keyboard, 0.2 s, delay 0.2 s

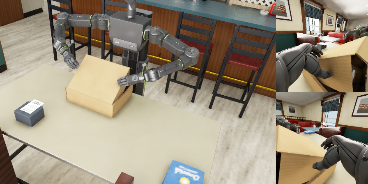R -332 820 1423, 67 73 -14, 11 -29 -95, 58, tips 12 4 105, 18 75 106, 3 75 105, -10 76 102, -23 77 91. L -19 839 1300, -61 65 44, 74 27 62, 60, tips 12 -3 104, 18 -75 106, 4 -75 105, -10 -77 102, -23 -77 91. Base. Camera 1031, 5 58 82, 100 -9 0

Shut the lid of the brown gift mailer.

R> a3 r2 s20 k1 q5 j4 L> x2
